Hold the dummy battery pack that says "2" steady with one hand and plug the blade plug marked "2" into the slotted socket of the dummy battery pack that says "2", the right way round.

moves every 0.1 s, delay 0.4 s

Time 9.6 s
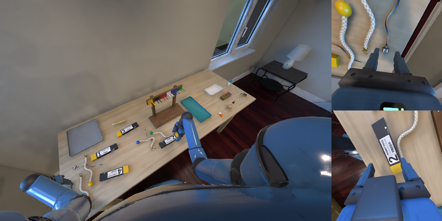C552 R519713350471594483467506594076e547654280 L338721266500600500424500435043e413650241

R497504502501499500500
hold
R500500499
hold
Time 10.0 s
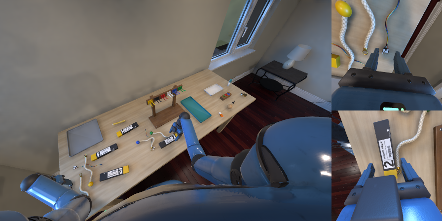C552 R516718353470594482449500586076e546653285 L338722266500600500424500435043e413650241

hold
hold
hold
R501508500500500500482 L500509500500499500492
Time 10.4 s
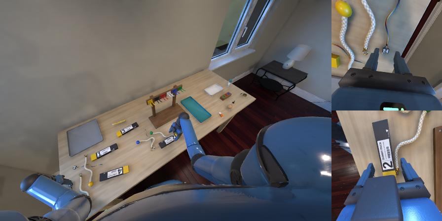C552 R515718353471594482449500586076e545653285 L338722266500600500424500435043e413650241

R501516500 L500518500
R501518500 L501520501
R501517500500501500481 L500519501499499501500
R501513500 L500515501
R501508501 L501509500500500500500
R500505500 L501504500
